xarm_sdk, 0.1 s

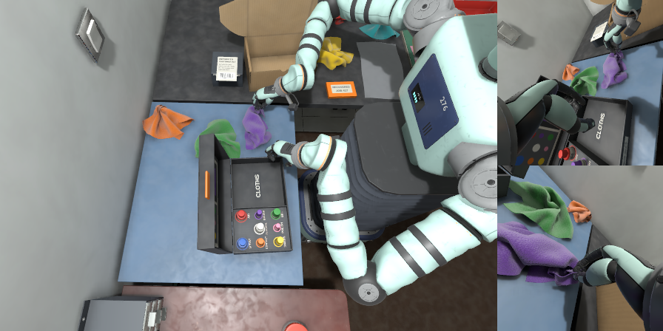R 469 -193 51, 5 -1 -100, 98 -21 5, 0, tips 12 42 103, 18 53 105, 4 48 103. L 430 70 173, 0 0 -100, -82 58 0, 30, tips 13 -18 104, 17 -60 105, 4 -60 106. Base. Camera 539 379 870, -2 -39 -92, -100 1 2
right.set_servo_cartesian([469.2, -193.3, 50.6, 177.0, -0.1, 78.0])
right.set_gripper_position(0)
right.move_thumb(12.2, 42.5, 102.7)
right.move_index(18.2, 52.6, 104.7)
right.move_middle(3.6, 47.9, 103.4)
left.set_servo_cartesian([430.4, 69.5, 172.7, -180.0, 0.1, -125.2])
left.set_gripper_position(313)
left.move_thumb(12.8, -18.0, 104.4)
left.move_index(17.4, -60.3, 105.2)
left.move_middle(3.6, -60.4, 105.5)
base.move(0.0, 0.0, 0.0)

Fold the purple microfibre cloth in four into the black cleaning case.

right.set_servo_cartesian([469.6, -188.6, 69.5, 177.8, 0.1, 78.5])
right.move_thumb(14.1, 53.3, 98.2)
right.move_index(16.8, 44.1, 102.4)
right.move_middle(4.1, 47.2, 102.9)
left.set_servo_cartesian([430.7, 69.4, 172.3, -180.0, 0.1, -125.2])
left.set_gripper_position(310)
left.move_thumb(12.9, -17.9, 104.4)
left.move_index(17.3, -60.2, 105.3)
base.move(0.0, -0.1, 0.0)
